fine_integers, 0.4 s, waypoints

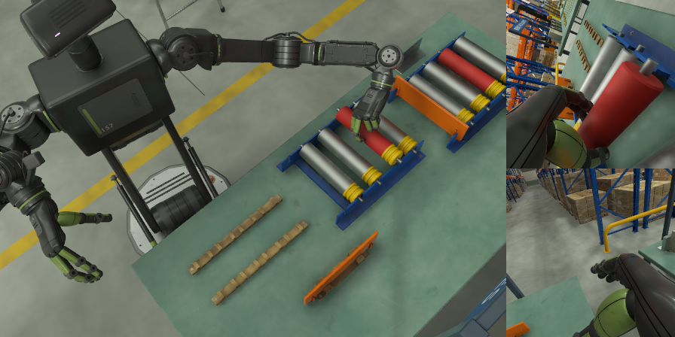R 482 -144 423, 42 61 -67, 86 -50 9, 96, tips 15 -12 123, 21 106 124, 4 106 125, -13 107 122, -28 104 102. L 419 594 92, 47 -5 -88, -14 98 -13, 43, tips 18 -19 125, 25 -76 125, 8 -76 125, -10 -43 56, -22 -42 51. Base. Camera 907 37 1240, -44 16 -88, 50 86 -9
48205,-14441,42286,-22242,-13373,-10579,9600,1494,-1202,12307,2112,10564,12424,395,10632,12533,-1255,10667,12163,-2815,10435,10223,41870,59369,9242,-2258,26504,-1244,4257,1790,-1863,12455,2499,-7636,12543,764,-7605,12510,-1043,-4266,5563,-2206,-4178,5050,0,0,0

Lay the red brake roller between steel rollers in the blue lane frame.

48182,-14478,42290,-22234,-13363,-10582,9600,1492,-1200,12307,2112,10562,12425,393,10631,12533,-1256,10666,12164,-2816,10434,10224,41867,59352,6095,-2267,26505,-1221,2761,1921,-6318,10602,2169,-5289,11928,574,-5366,11754,-1066,-4289,5548,-2163,-4179,5037,5,-16,2
